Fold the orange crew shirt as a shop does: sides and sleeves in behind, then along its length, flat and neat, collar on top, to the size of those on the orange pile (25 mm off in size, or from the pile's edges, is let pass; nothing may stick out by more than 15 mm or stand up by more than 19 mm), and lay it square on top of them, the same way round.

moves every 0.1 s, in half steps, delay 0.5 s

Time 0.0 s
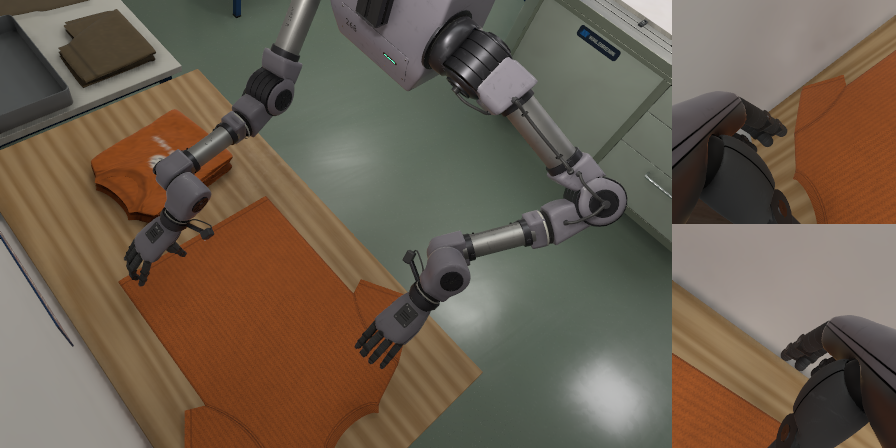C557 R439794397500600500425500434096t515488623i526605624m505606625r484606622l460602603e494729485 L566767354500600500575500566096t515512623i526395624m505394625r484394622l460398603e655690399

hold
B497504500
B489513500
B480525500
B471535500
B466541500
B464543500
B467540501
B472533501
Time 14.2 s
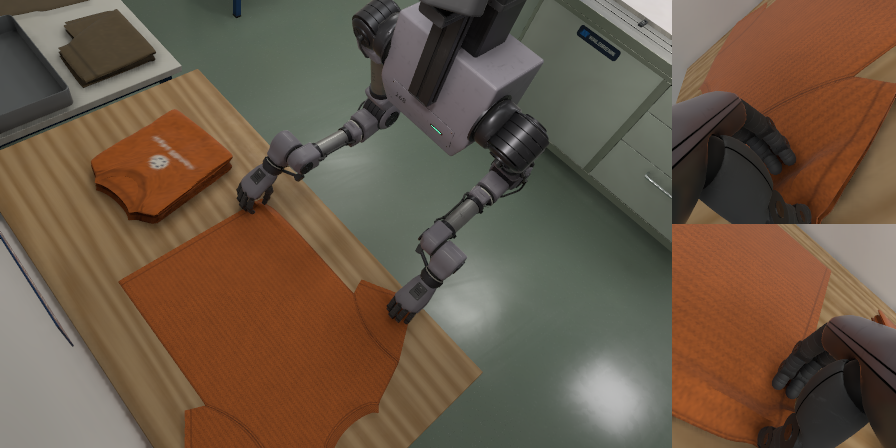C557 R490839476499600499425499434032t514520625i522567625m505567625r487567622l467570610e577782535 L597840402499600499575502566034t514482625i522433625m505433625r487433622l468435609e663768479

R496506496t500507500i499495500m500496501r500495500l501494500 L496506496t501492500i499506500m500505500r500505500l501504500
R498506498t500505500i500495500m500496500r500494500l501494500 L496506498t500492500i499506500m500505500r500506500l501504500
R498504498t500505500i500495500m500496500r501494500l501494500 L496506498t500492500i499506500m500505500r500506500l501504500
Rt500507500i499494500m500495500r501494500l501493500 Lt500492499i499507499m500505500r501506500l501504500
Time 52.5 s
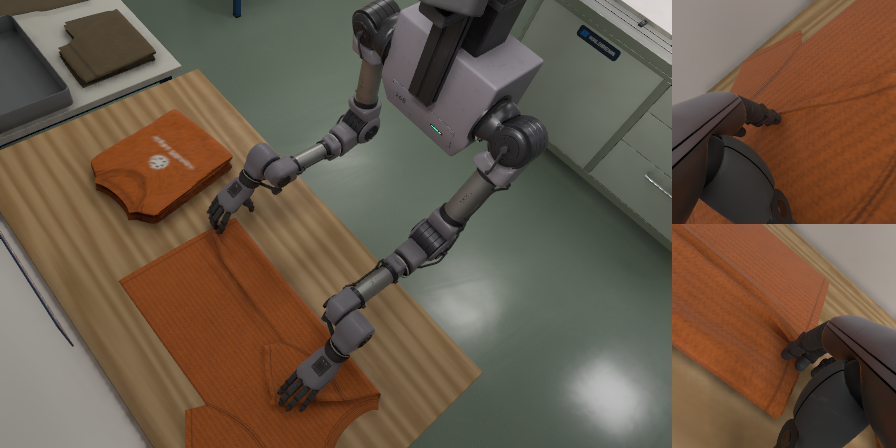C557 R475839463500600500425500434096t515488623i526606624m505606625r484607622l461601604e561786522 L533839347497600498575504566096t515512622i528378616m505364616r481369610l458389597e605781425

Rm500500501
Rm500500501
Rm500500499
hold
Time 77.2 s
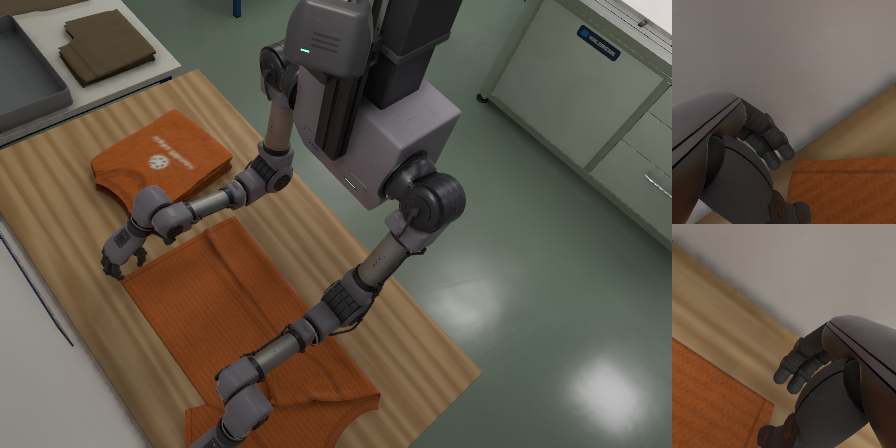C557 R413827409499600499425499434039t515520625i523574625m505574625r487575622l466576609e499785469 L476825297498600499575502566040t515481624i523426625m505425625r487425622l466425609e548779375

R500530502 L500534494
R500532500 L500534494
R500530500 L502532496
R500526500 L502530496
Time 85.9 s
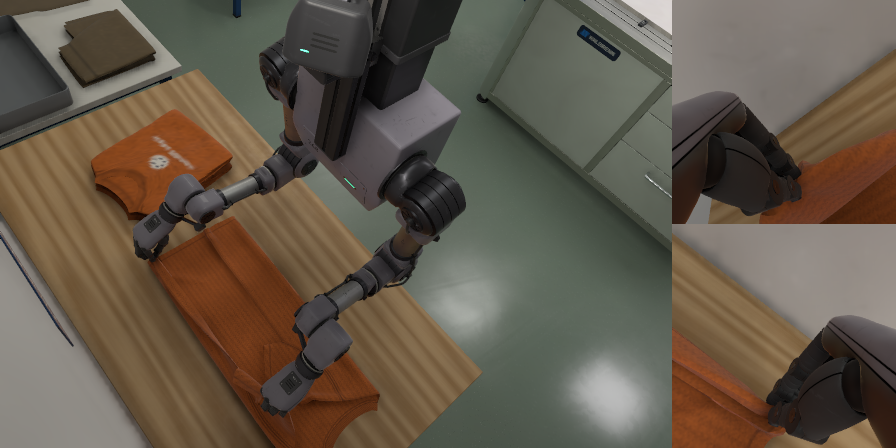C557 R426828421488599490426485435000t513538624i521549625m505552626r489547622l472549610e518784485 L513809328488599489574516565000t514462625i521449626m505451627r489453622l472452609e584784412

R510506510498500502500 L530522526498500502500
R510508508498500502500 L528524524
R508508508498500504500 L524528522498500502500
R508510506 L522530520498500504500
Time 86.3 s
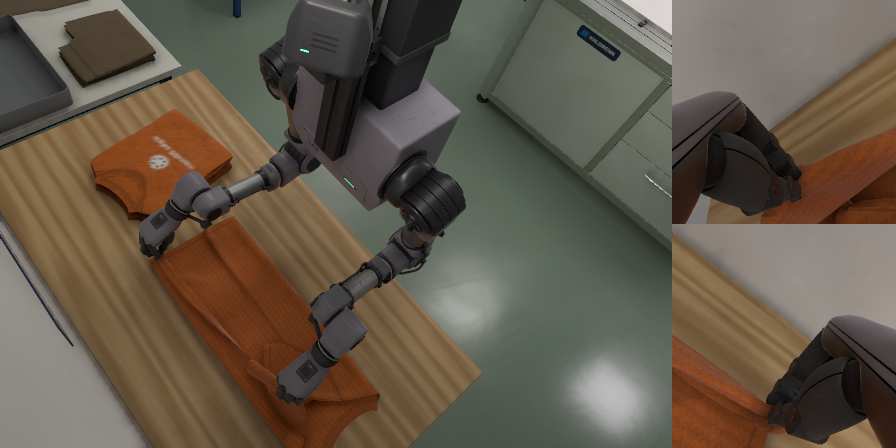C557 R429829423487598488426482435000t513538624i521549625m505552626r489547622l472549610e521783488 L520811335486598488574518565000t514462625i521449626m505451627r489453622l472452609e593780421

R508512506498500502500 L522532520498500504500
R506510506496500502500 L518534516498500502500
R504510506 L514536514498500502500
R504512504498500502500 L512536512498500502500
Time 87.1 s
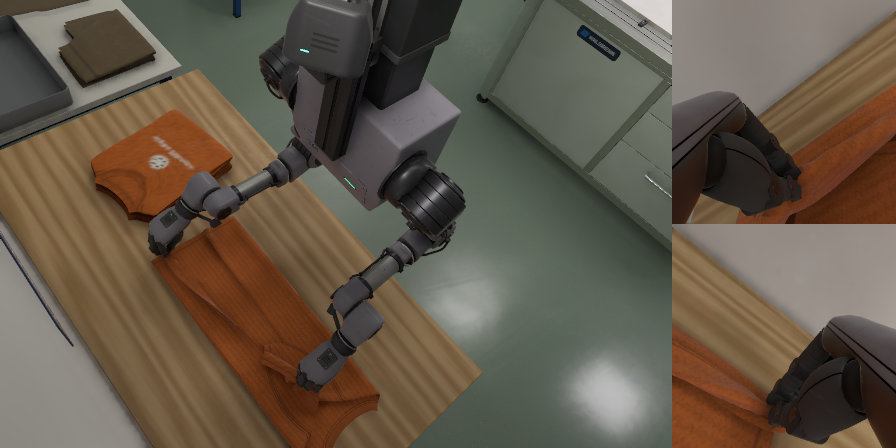C557 R432832426483597484427477435000t513538624i521549625m505552626r489547622l472549610e526781492 L531823344483597485573523565000t514462625i521449626m505451627r489453622l472452609e605772430

hold
hold
hold
hold
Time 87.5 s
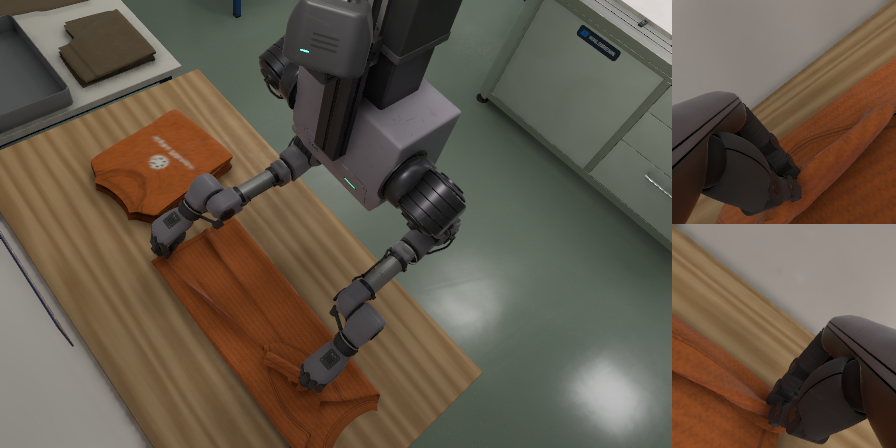C557 R433835427482597484428475436000t513538624i521549625m505552626r489547622l472549610e526781492 L532830345481597484572525564000t514462625i521449626m505451627r489453622l472452609e607771430

hold
hold
L502498500
hold
L500500500
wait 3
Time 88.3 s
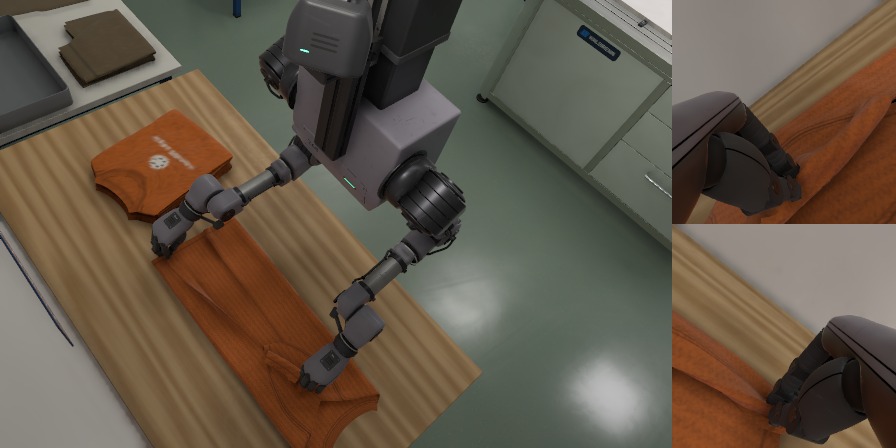C557 R433836427481597483428474436000t513538624i521549625m505552626r489547622l472549610e527781493 L533833346481597483572526564000t514462625i521448626m505451627r489453622l472452609e607771430

hold
hold
hold
hold
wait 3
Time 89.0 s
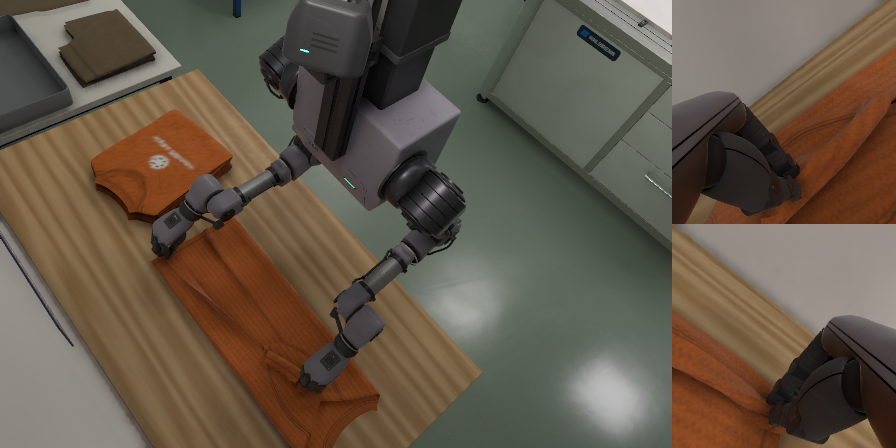C557 R433836427481597483428474436000t513538624i521549625m505552626r489547622l472549610e527781493 L533833346481597483572526564000t515461625i521448626m505451627r489453622l472452609e607771430

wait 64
R502500502 L502496502
L506492506
R504502506 L510492510
R506502508 L512494512
R506500508 L516498516
R506500506 L518502518
R506500506 L516506516
R506500508 L514508514
R506500506 L510510512
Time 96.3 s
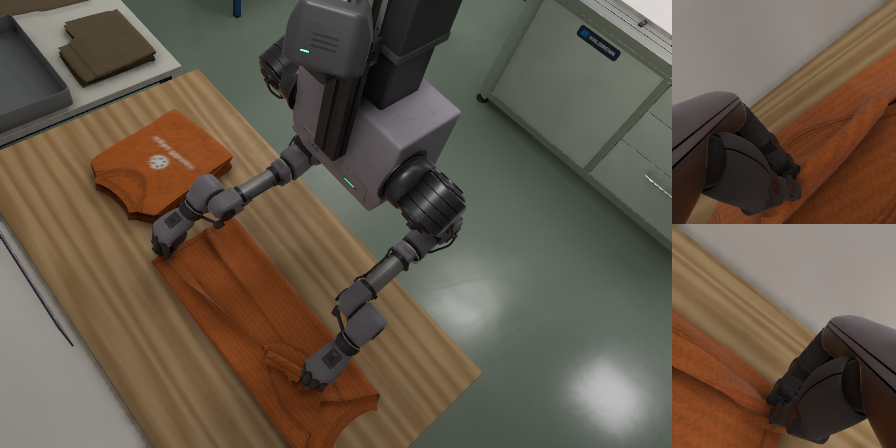C557 R433836428481597483428474436000t513538624i521549625m505552626r489547622l472549610e527781494 L534832347481597483572526564000t515461625i521448626m505451627r489453622l472452609e609770432

R504502506 L506510508
hold
L502502500
hold
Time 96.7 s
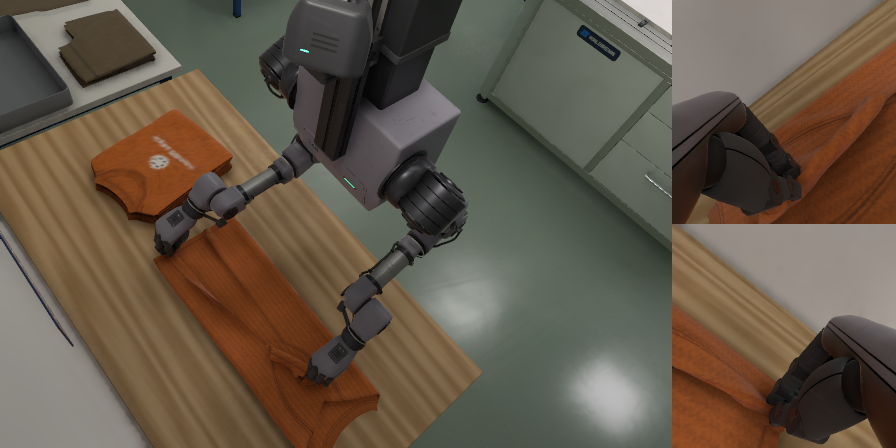C557 R435836429481597483428474436000t513538624i521549625m505552626r489547622l472549610e529780495 L538832350481597483572526564000t515461625i521448626m505451627r489453622l472452609e611767435

R502500500
hold
R500500500
hold
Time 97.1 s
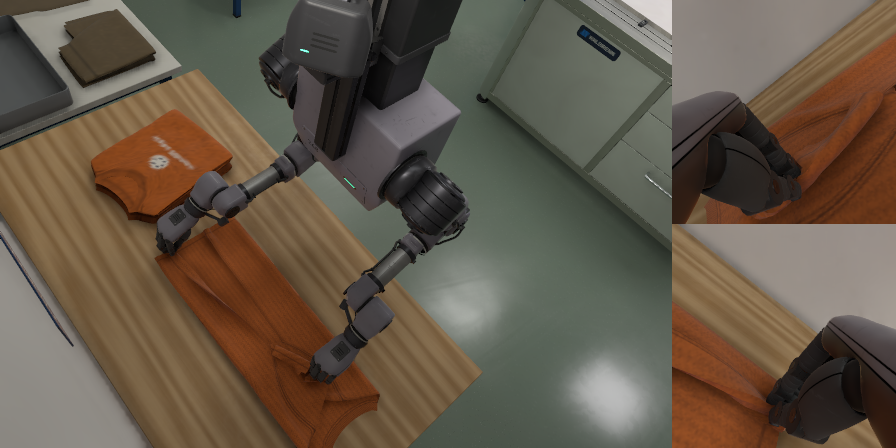C557 R435836430481597483428474436000t513538624i521549625m505552626r489547622l472549610e529780496 L539834352480597483572526564000t515461625i521448626m505451627r489453622l472452609e612766435

hold
L502500504
L506502506
R502500502 L508502508
L510500508
R502500502 L508500506
L506502506
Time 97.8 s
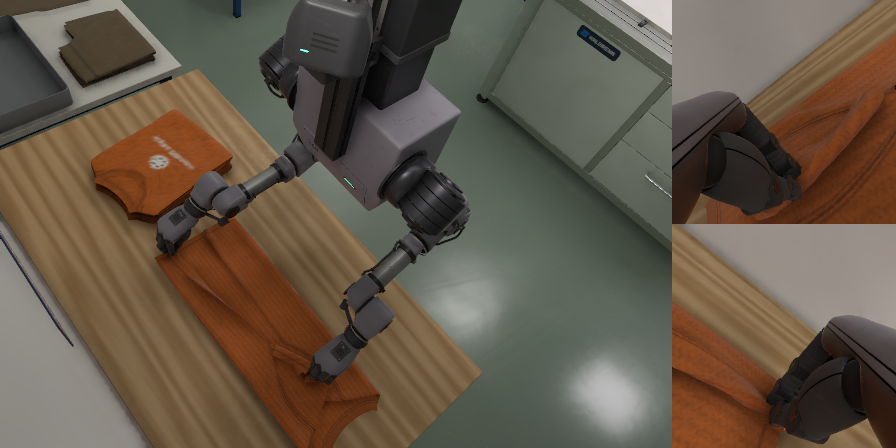C557 R436836430481597483428474436000t513538624i521549625m505552626r489547622l472549610e529780496 L539834352481597483572526564000t515461625i521448626m505451627r489453622l472452609e612766436

hold
L502500502
hold
hold
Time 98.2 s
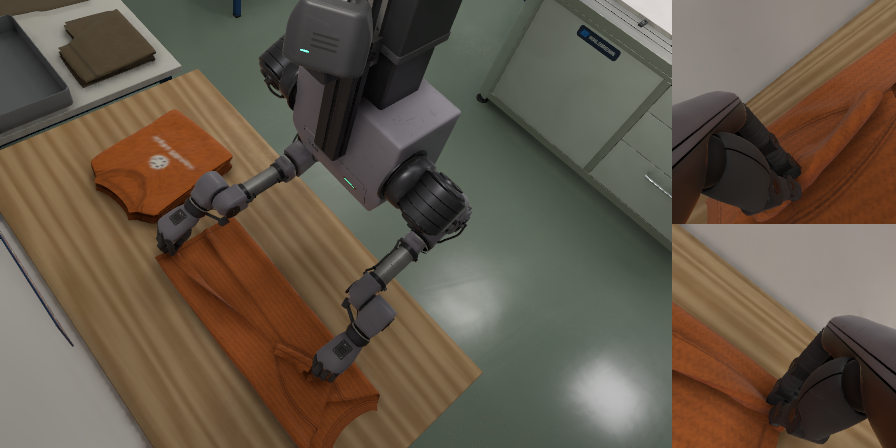C557 R436836430481597483428474436000t513538624i521549625m505552626r489547622l472549610e529779496 L541834353481597483572526564000t515461625i521448626m505451627r489453622l472452609e613765437

hold
hold
hold
R502500500
hold
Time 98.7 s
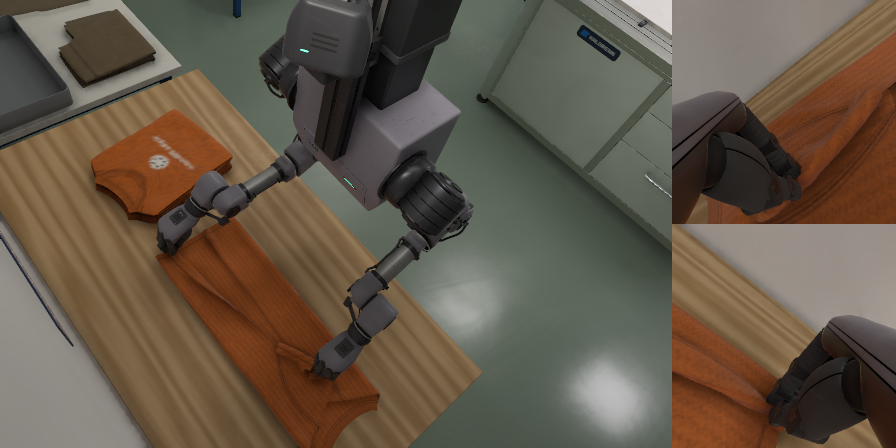C557 R436836430481597483428474436000t513538624i521549625m505552626r489547622l472549610e529779496 L542834354481597483572526564000t515461625i521448626m505451627r489453622l472452609e613764437

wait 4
R502500502502500498500t507536481i498480490m500489494r500502500l500502500 L502500500502500498500t506461479i498522489m500511493r500498500l499498500
R502500502504500496500t504517492i500497497m500501497r499511501l498510501 L502500502504500496500t503482491i500506497m500497498r499492500l498490501
R502498502504500494500t502492499i501515500m500512499r498521501l497517501 L502498502506500494500t501508499i501488500m500481501r498482500l496481501
R502498502506500494500t502482500i502521500m500516499r498522500l496518500 L500498500506500494500t500519500i502482500m500480499r498481500l496481501
R502498502506500494500t502479501i502521499m500517499 L502498500504500494500t500522501i502480500m500482499r499487500l498488500
R502498500504500494500t501486501i501512500m500511500 L502498502504500494500t500514501i501488499r499490500l499494499
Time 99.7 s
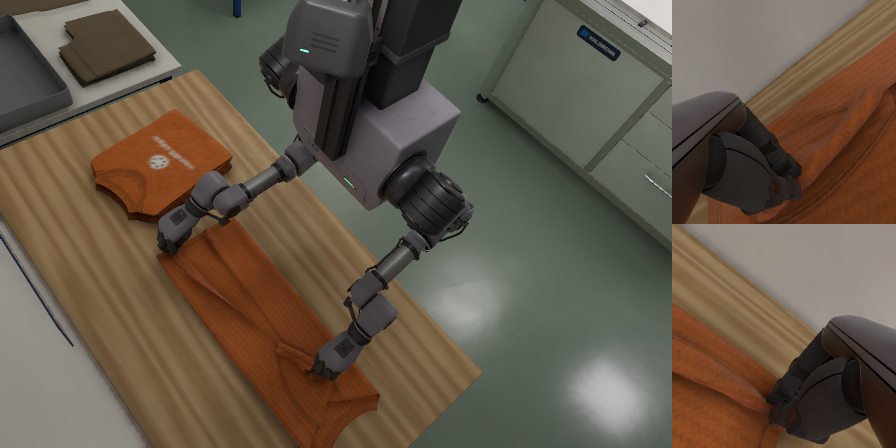C557 R436836431482597483428475436000t513538624i521549625m505552626r489548622l472549610e530779496 L542834354481597483572525564000t515461625i521448626m505451626r489453622l472452609e613764437

R500498502504500494500t500496500i500503500m500504500l499505499 L502500504506500494500t500504500i500497499m500497500l499496499
R500500502506500494500 L500500502506500494500
R502500500506500496500 L502498500504500494500
R502498500506500496500t500501500 L502498500504500494500l500499500
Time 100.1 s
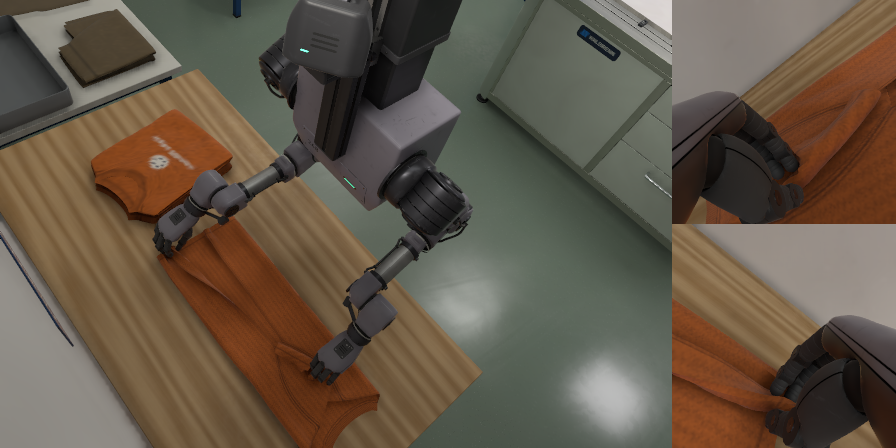C557 R437836431485598487427480435021t515529624i522566625m505565625r487568622l468566610e529780495 L542834354485598487573520565022t515471624i522434626m505433626r488435622l468433610e613765437

R502498502506500494500 L502500502506500494500
R502498502504500494500 L500498502506500494500
R500488500504500494500 L498486498506500494500
R500478500506500494500 L496474496504500494500
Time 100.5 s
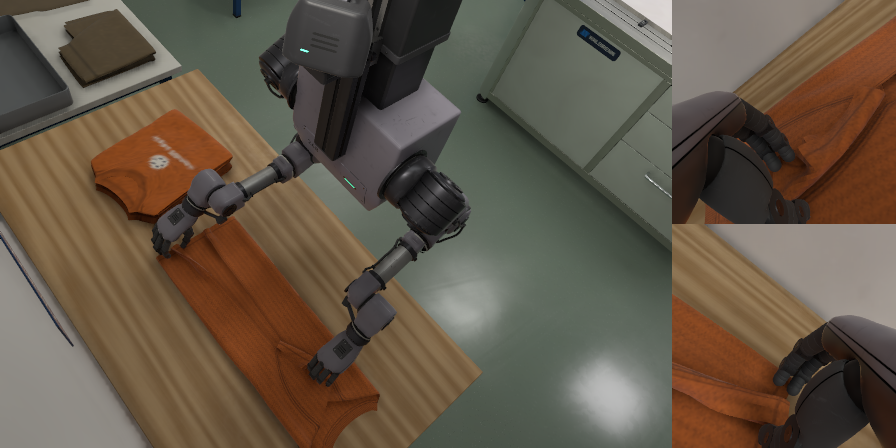C557 R437836432490599491426486434036t515521624i523572625m505572625r487572622l467572609e528780494 L543834355490599491574514566036t515479624i523428625m505428625r487428622l467428609e612766436

R498472498506500494500 L494470494504500496500
R498472498504500494500 L494470494506500496500
R500474500504500494500 L494472494506500494500
R500474500506500494500 L494472494504502494500
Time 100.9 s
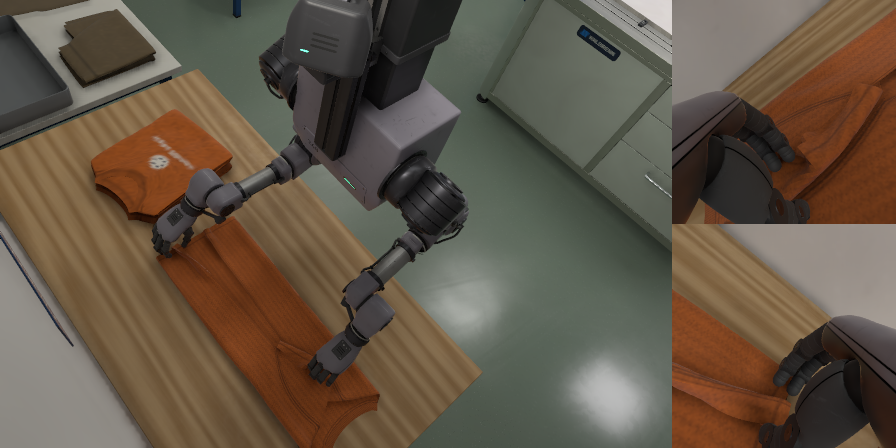C557 R438835432494600495425492434035t515522624i523572625m505572625r487572622l467573609e527781493 L543833355494600495575507566036t515479624i523428625m505428625r487428622l467427610e611767436

R498484500 L494482496502502496500
R500494498 L498494498502500498500
hold
hold
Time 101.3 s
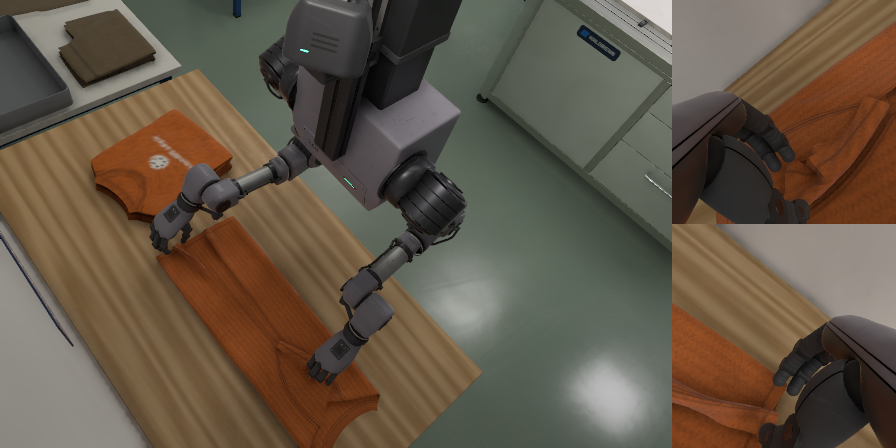C557 R438829432499600498425498434035t515522624i523572625m505572625r487572622l467573609e525782491 L542826354498600499575502567036t515479624i523428625m505428625r487428622l467427610e608768435

R498502496502500498500t500501500i500499500m500499500r500498500l500498500 L492502494t500498500i500502500m500502500r500502500l500501500
R496504492504500496500t500504500i500495500m500496500r501494500l501495500 L486504488502500498500t500494500i500505500m500505500r501506500l501505500
R492504490504500496500t500508500i499492500m500492500r501491500l502492500 L478506482504500494500t500491500i499508500m500509500r501509500l502508500
R492506488504500496500t500510500i499490500m500490500r500495500l501495500 L476508480506500494500i499507500m500505500r501506500
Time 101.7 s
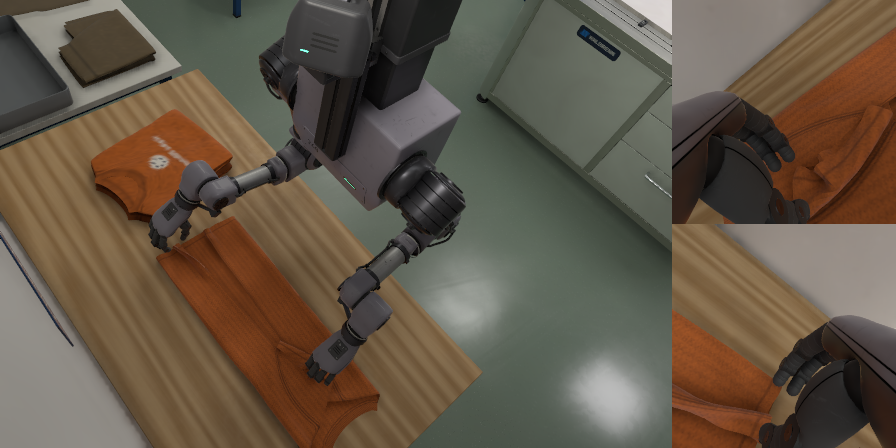C557 R438826432500600500425500434035t515522624i523572625m505572625r487572622l467573609e525782490 L541824354500600500575500566036t515479624i523428625m505428625r487428622l467427610e607770434

R492506488506500494500t500504499i500498499m500499500r500496500l501496500 L474510480506500494500i500505500m500505500r501506500l501505500
R492506486506500494500t501516495i499491497m500497498r500496500l501496500 L474510476506500494500t500496500i500505500m500504500l501504500
R492506486506500494500t500499500i500498500m500498500l500498500 L470510476506500494500t500496499i500502500m500502500
R492506486506500494500t500499502i500499501l501498500 L470510476504500494500t501486496i499507498m500504499
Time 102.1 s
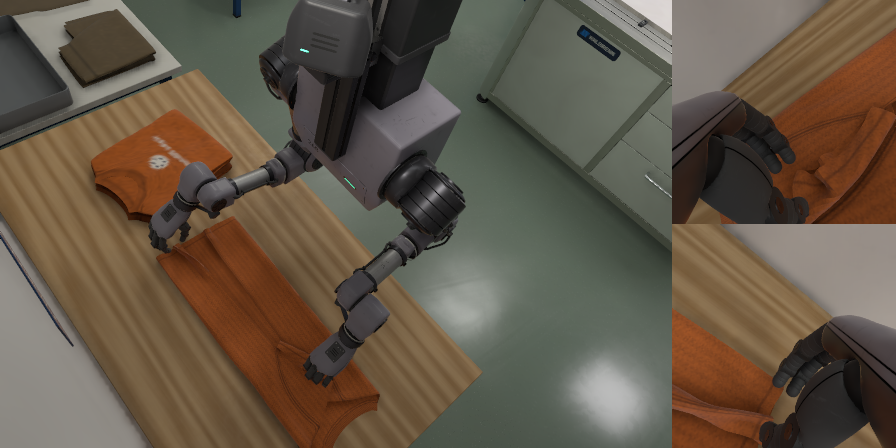C557 R437827431502600502425503434028t515525624i522568625m505568625r487567622l468568609e523783487 L539825352502600502575497566026t515474625i522432625m505433625r487433622l468432610e603773431

R492506486504500494500t500495503i500501502 L472510478504500494500t499500500i500501500m500501500
R494506488504500494500t500505499i500497499m500499500 L476508480506500494500t500495499i500504499m500503499
R494506490504500494500t502521492i499488496m500495498 L480508484504500494500t499506502i500498501m500500501
R496506490504500496500t500502499i500499499m500500501 L484506486502500496500
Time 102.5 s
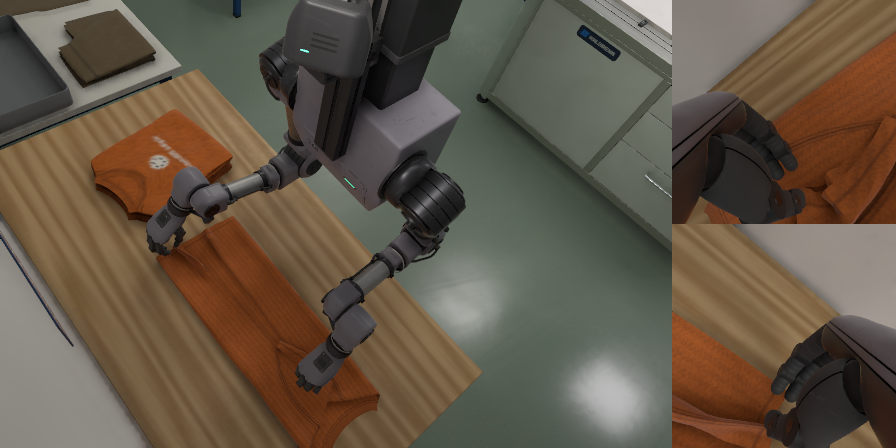C557 R436828428507600506425509434008t515537621i522559624m505562624r488561622l469563609e519784482 L533827347506600506575491566014t515468624i522439625m505438625r488439622l469438610e596778424

R498510496t501506498i500497499m500498499 L490510494502500498500t500504501m500499500
R500514498t500503500 L498516498i500499500
R500518502t499493503i500504502m500501501 L500520500
R500522502 L500522500
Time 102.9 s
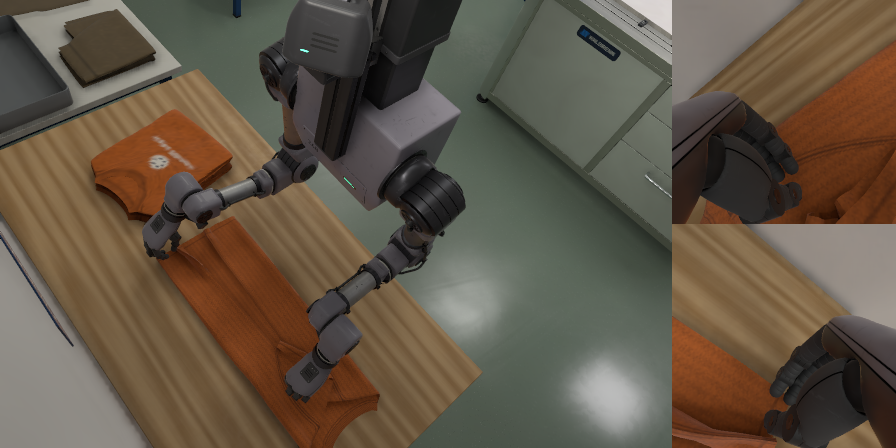C557 R434830425511599510426515435004t516539622i521556624m505560624r488561622l469562609e515785478 L528829343511599510574485565006t515463623i521442625m505441625r488439622l469438610e589782417

R500524500m500502501 L500522500
R500524500t500496501i500502500 L500522500
R500520500 L500520500
R500516500 L500518500
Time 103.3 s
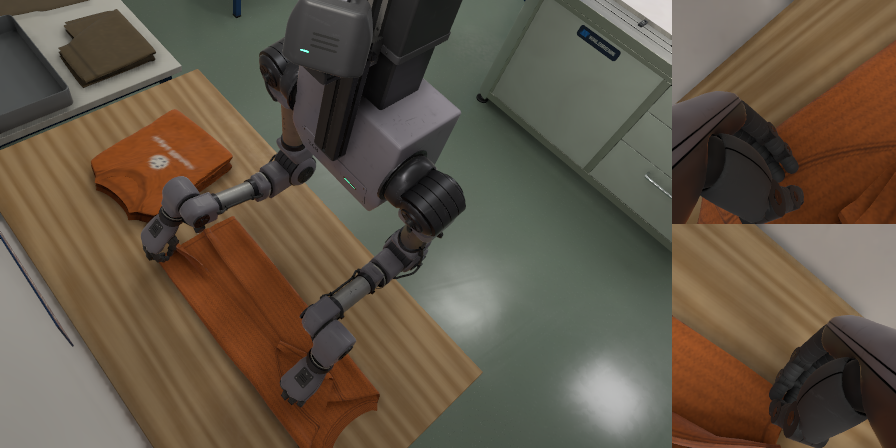C557 R434832425512599511426516435000t516543621i521555623m505558624r488561622l469562609e515785477 L527832342512599511574484565012t515467624i522440625m505440625r488439622l469438610e587782416

R500508500
hold
Rm500501501
Ri500501501
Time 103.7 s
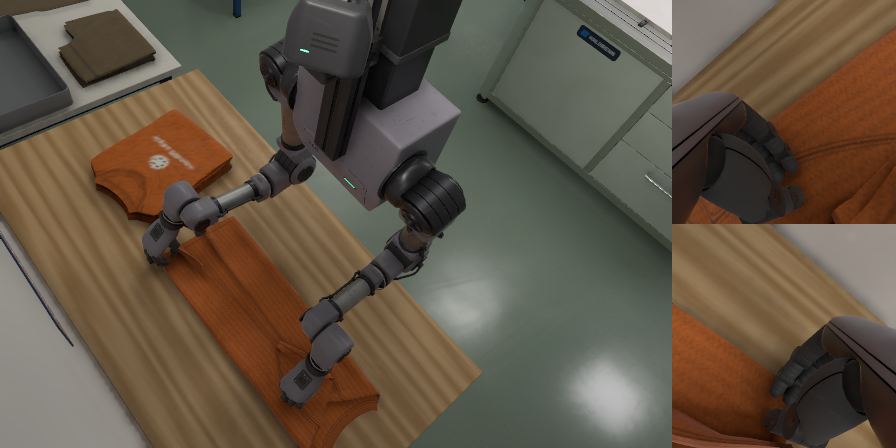C557 R434838425512599511426516435011t515534624i522560625m505560625r488561622l469562609e514785478 L526837342512599511574484565012t515467624i522440625m505440625r488439622l469438610e588782415

Rt500498500i500503501m500503501r500502500l500501500 Lt500502500i500497501m500497501r500498500l500498500
R504504504498500502500t500495500i501508501m500508501r500505500l499505500 L502502502t500506500i501492501m500493501r500495500l499495500
R506504506496500504500t500491500i501513501m500513501r499509500l498508500 L504502504498500502500t500509500i501487500m500488501r499491500l498493500
R508502506496500504500t500489500i502517500m500516501r499510500l498510500 L506502506496500504500t500511500i502483499m500484500r499490500l498491500
R508504506496500504500t500489500i502520500m500519500r499511500l498510500 L506502506496500504500t500511500i502480499m500481500r499489500l498490500
R508504506496500504500t500489500i502521499m500520499r499511500l498510500 L506502506496500504500t500511500i502479499m500480499r499489500l498488500
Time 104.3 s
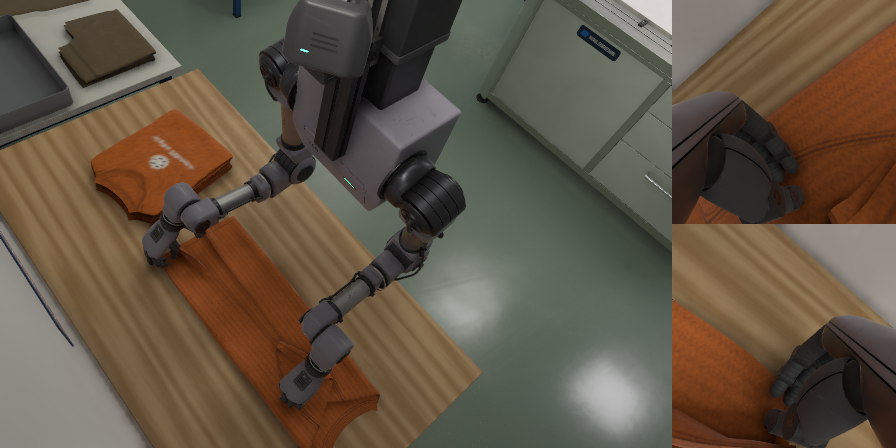C557 R434838425512599510426515435011t515533624i522559625m505559625r488561622l469562609e514785478 L526838342512599510574484565011t515467624i522440625m505440625r488439622l469438610e588782415

R508504506t500488500i502522498m500520499r499511500l498511500 L506502506498500504500t500512500i502479499m500480499r499489500l498489500
R508504504498500502500i502517498m500515499r499508500 L506504506498500504500i501485499m500484499
R506504502 L504504504t500505500l499496500
R506504504498500500500t500497500i500505500m500504500 L504502504498500502500i500496500m500495501
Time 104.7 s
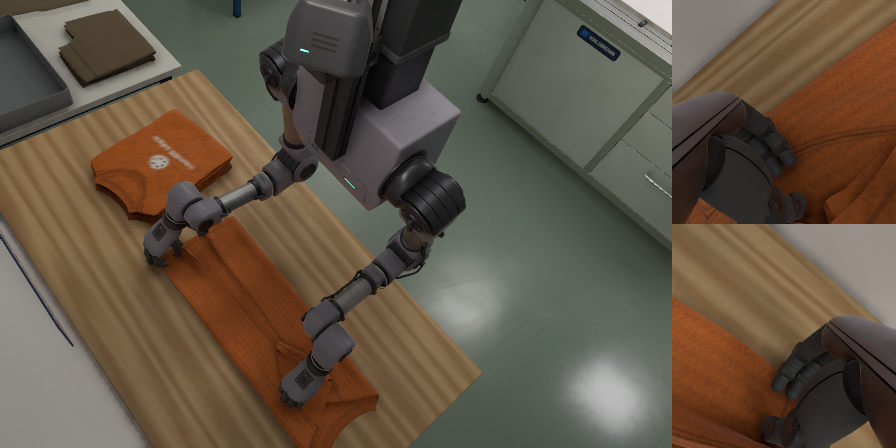C557 R435838426508599508425511434033t515524625i523571625m505572625r487570622l467571609e517784480 L527838343510599509574487566033t515477624i523429624m505429624r487429622l467430610e590781417

R506502506498500500500t500503500i500499501m500505501 L506502504498500502500t500496500i500501501m500496501l500500499
R506502506t500509499i499491502m500498501 L506502506t500490500i499509502m500503502r500501500l500501500
R506504506500500502500t501516498i499485502m500493501 L506504506500500502500t501482498i499516501m500507501
R506504506t502522496i499482501m500490501 L506504506t502475495i498519500m500511500
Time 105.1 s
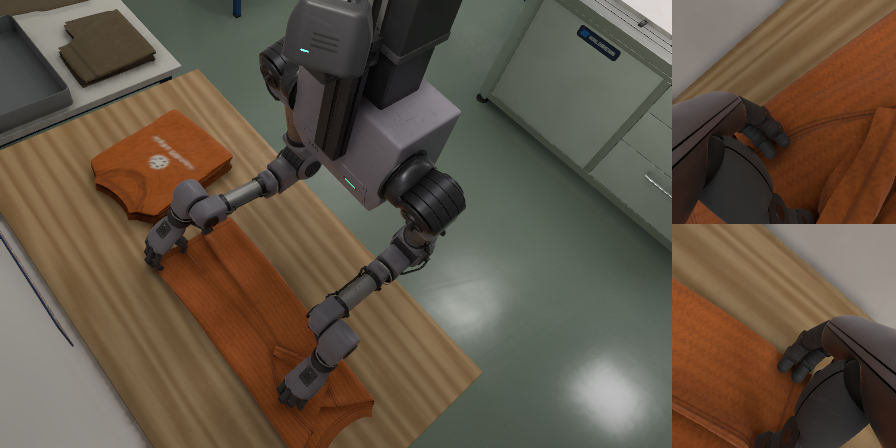C557 R436838427506600505425508434066t515512625i525593623m505592624r486583622l464583609e520784482 L529838344507600506575491566066t515489624i525408623m505408623r486417622l464417610e593780419

R510504506500500500500t501518497i499486500m500492501r500499500l500499500 L508504506498500500500i499515500m500509500r500502500l500502500
R510504508t500508498m500494500r500496500l501496500 L508504506t500492498m500508500r500505500l501505500
R508504508500500500500t499500501i500495500m500495500r501493500l501493500 L508502508t499502501m500506500r501507500l501507500
Rt499496502m500496500r501492500l502493500 Lt499505503r501508500l501507500
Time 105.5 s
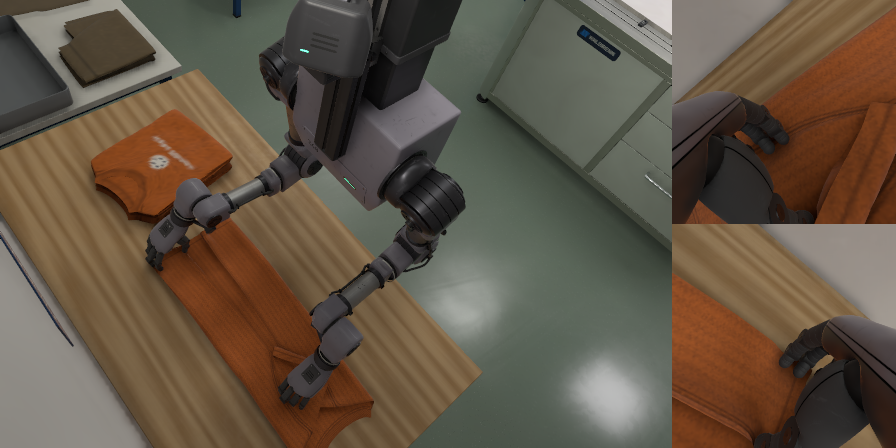C557 R437838428505600504425506434060t515517624i525591625m505594624r486583622l464584609e521783484 L529838344505600505575493566060t515484624i524410625m505407624r486417622l464417609e595779421

Rt500495502l501495500 Lt499506503i500501500m500503501l501505500
R502502502500500498500r500496500l501496500 Lt500505502r500504500l501503500
Rt500497501m500499501r500497500 Lt500503501m500502501r500503500l501503500
Rt499497501 Lt500502500m500502500
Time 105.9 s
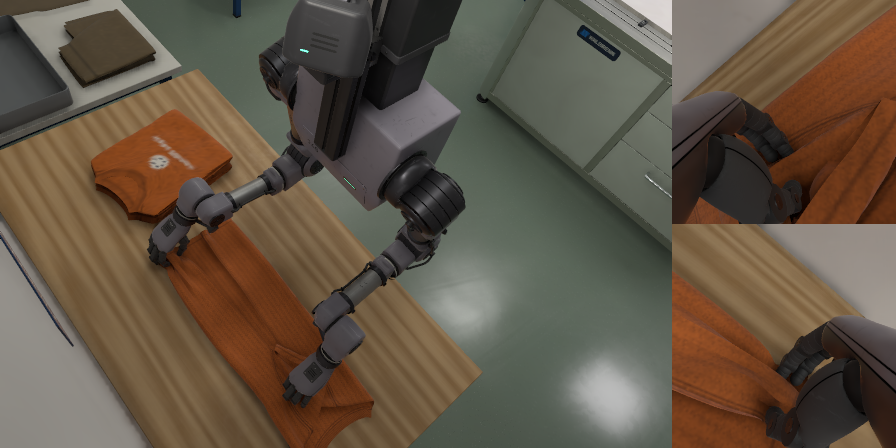C557 R438839429503600503425505434029t516535621i523576625m505583625r486581622l465581609e523783485 L530838345504600503575495566026t516463620i523427625m505418624r486420622l465420610e596779423

Ri500499500 Lt500502500
Rm500499500r500499500l500499500 Li500499501
Rt500499500 Lt500502501i500499500
Rt500499500
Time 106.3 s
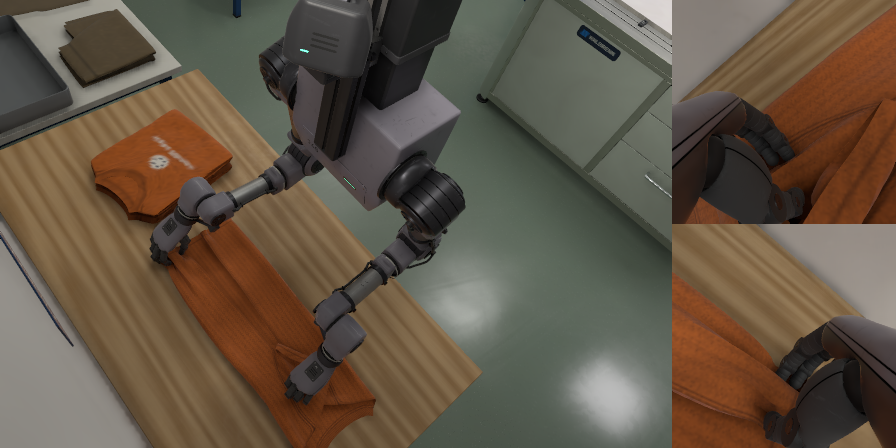C557 R438839429503600503425504434032t516530623i523575625m505580625r487574622l466574609e523783485 L531838346504600503575495566031t516470623i523428625m505421625r487427622l466427610e596778423

Rt500498500i500501500 Lt500502501i500499500
R504504504t500490502i501507502m500506501r499508501l499506500 L504502502500500500500t499510502i501492502m500494501r499492501l498493500
R508504506500500500500t500473502i502517502m500518501r498518501l496518499 L506502504500500502500t499527501i502480502m500482501r498480502l496483499
R508504506t500466500i502526500m500525500r498526502l494526495 L506502506t500535499i503471499m500475500r498474501l494473495
R508504504t500471497i503527496m500523499r498523500l495521494 L506504506t501532496i502475498m500476499r498474498l496480495
R506506504500500500500i502521494m500518498r498517498 L504504504500500500500i502479495m500482498r498481497l498489496
R506504504i501513495m500511498l499505498 L504504504t500507498i501486495m500488498r499487497l499495497
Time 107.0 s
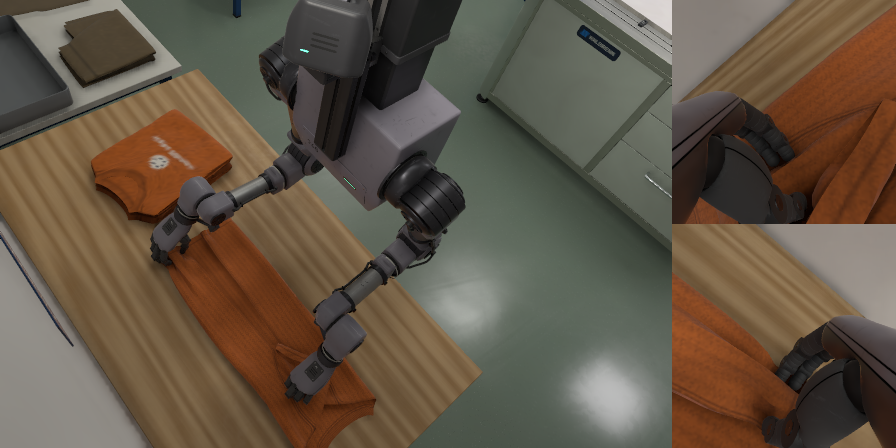C557 R438839429503600503425504434035t515527624i523575625m505579625r487572622l467573609e523783485 L531838346504600503575495566034t515473624i523427625m505421625r487429622l467428610e596778423

R506502504i501510496m500507499 L504502504500500500500t500501500i501490496m500492499r500496499
R504502504 L504502504m500496499r500501500
R504502504m500501500 L504502504i500503501m500499500
R506502506500500500500i500497501m500498500 L504500504500500500500i499507503m500501500
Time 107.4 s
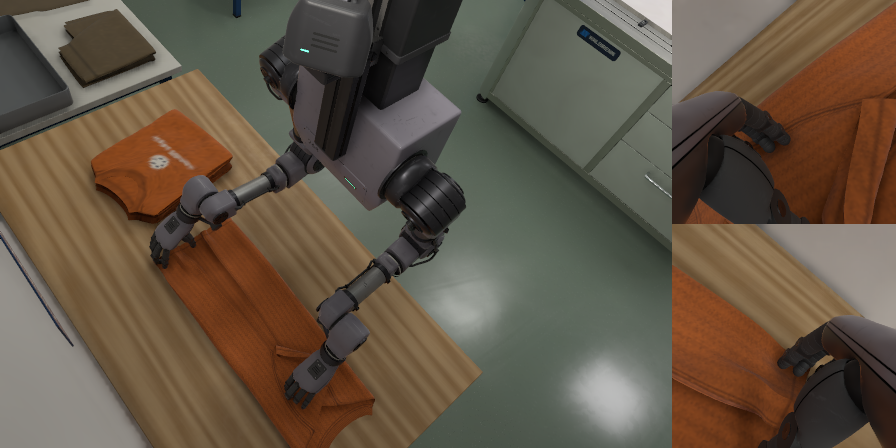C557 R440838430502600502425503434096t515492624i526602626m505604625r484600624l461599605e525782487 L532838347503600503575496566096t515509624i526398626m505396625r484399623l461402605e598777424

R506500506i499495502m500497501 L504500504i499507503m500503501
R506500504i499495502m500495501 L506502504500500500500m500504501
R506502504m500495502 L506502504m500505501
R506502504500500500500m500495501 L506502506500500500500m500505501
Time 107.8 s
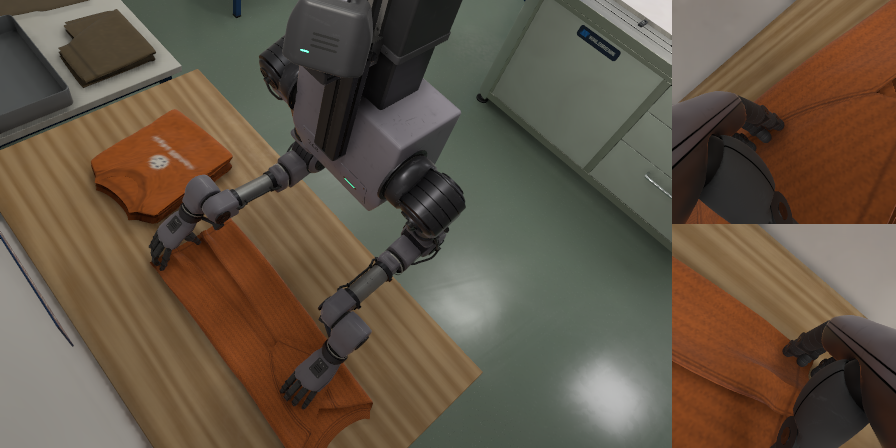C557 R441839431502600502425503434096t515488623i526611622m505613624r484606622l461601604e526782487 L533838348503600503575496566096t515513623i527386621m505388624r484392621l461401605e599777425

R506502506 L506502508m500505501
R506502506500500500500m500496501 L506502506500500500500i500501501m500505502
R504502504
Rm500497501 Lm500505501
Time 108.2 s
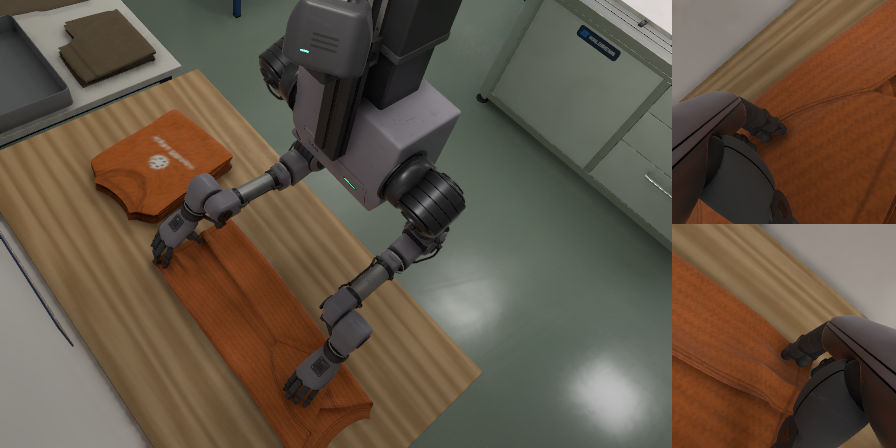C557 R442839432502600502425503434096t515488623i526605624m505610624r484606622l461601604e528781488 L534838349502600502575497566096t515512623i526393624m505389624r484393621l461401605e600776426

hold
Rm500497500
Lm500504501
hold
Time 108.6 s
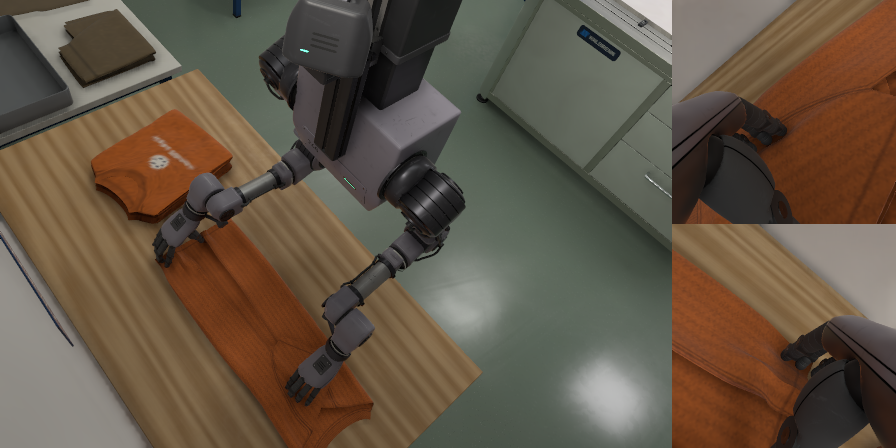C557 R443839433501600501425502434096t515488623i526605625m505607625r484606622l461601604e529781489 L535838350502600502575498566096t516512623i526395624m505392625r484393621l461401605e601775427

L502502502i500498499
R502502502i500501500
Li500497499
Ri500501500 Lm500503500
Ri500501500m500499501 Li500496498
Li500497499m500502500
hold
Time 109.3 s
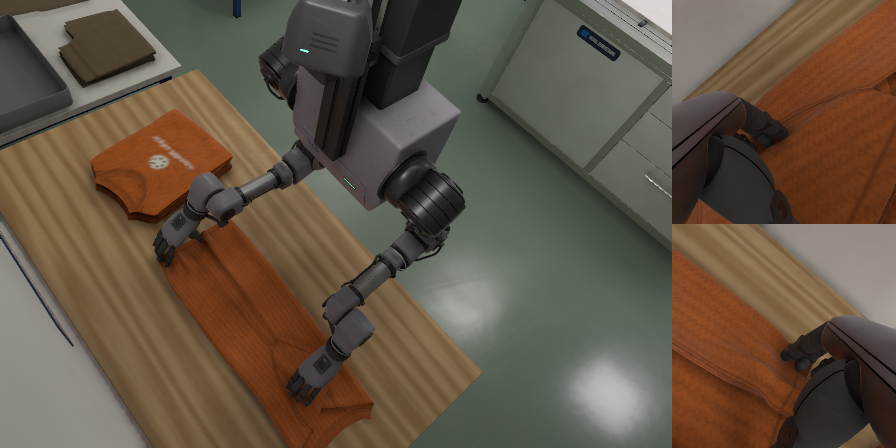C557 R443839433501600501425502434096t515488623i526605625m505606625r484606622l461601604e529781489 L535838349502600502575498566096t515512623i526396625m505394626r484393621l461401605e601775427

hold
Ri500499500
Rm500499500 Li500501500
hold
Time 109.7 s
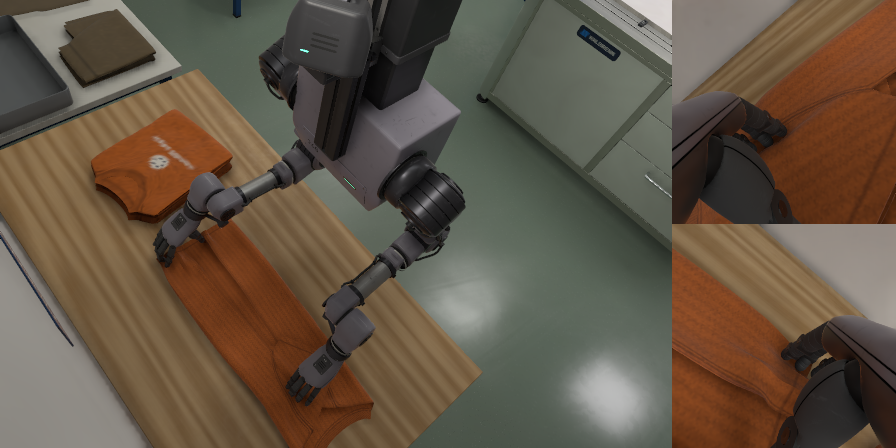C557 R443839433501600501425502434096t515488623i526606624m505606625r484606622l461601604e529781489 L535838350502600502575498566096t515512623i526394624m505394625r484393621l461401605e601775427

Lm500502501
Li500501501
hold
hold
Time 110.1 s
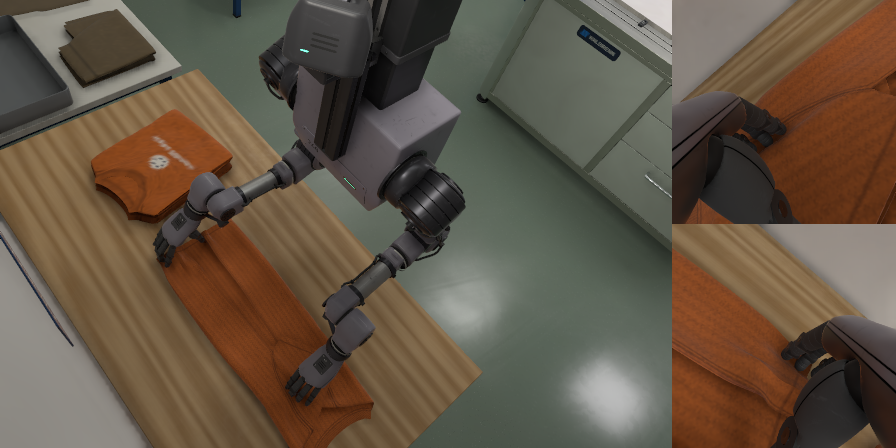C557 R443839433501600501425502434096t515488623i526606624m505606626r484606622l461601604e529781489 L535838350502600502575498566096t515512623i526393624m505394625r484393621l461401605e601775427

hold
Lm500501500
hold
hold
Ri500499500
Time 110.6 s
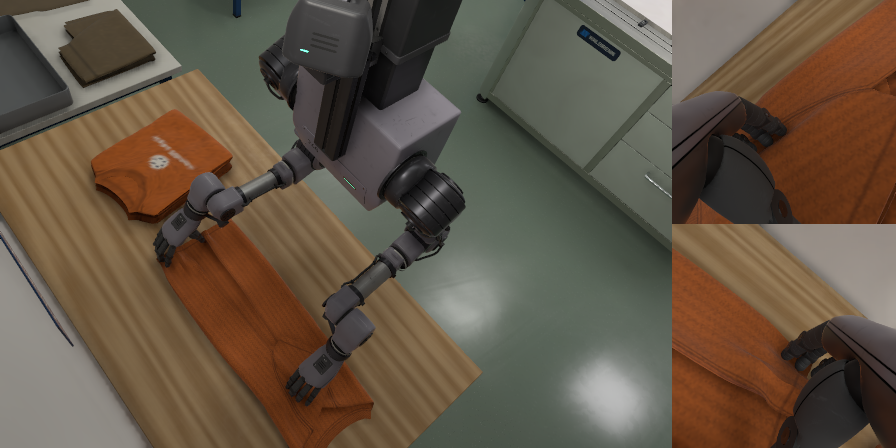C557 R443839433501600501425502434096t515488623i526606624m505606625r484606622l461601604e529781489 L535838350502600502575498566096t515512623i526394624m505394625r484393621l461401605e601775427

Ri500498500
Ri500497501
Ri500496501
Ri499494502m500499500
Ri499494502m500500501
Ri499494502m500500501
Ri499495501m500500501
Ri500495501m500500499
hold
Rm500501499
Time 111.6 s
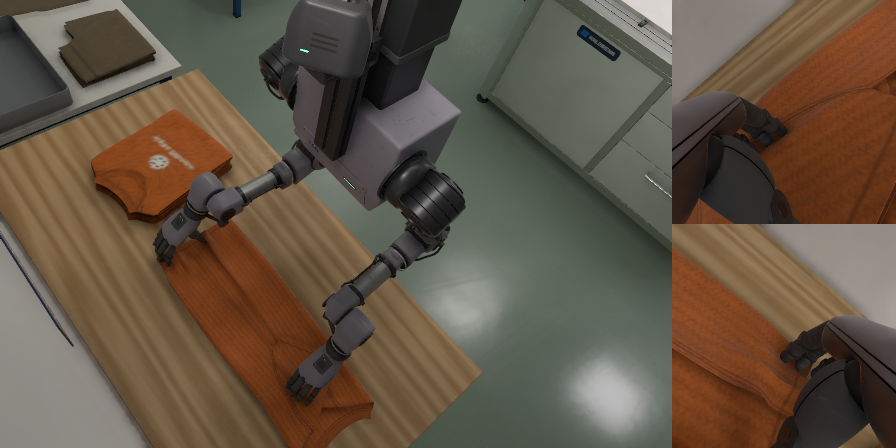C557 R443839433501600501425502434096t515488623i525601625m505606625r484606622l461601604e529781489 L535838350502600502575498566096t515512623i526394624m505394625r484393621l461401605e601775427

hold
hold
hold
Li500501500
hold
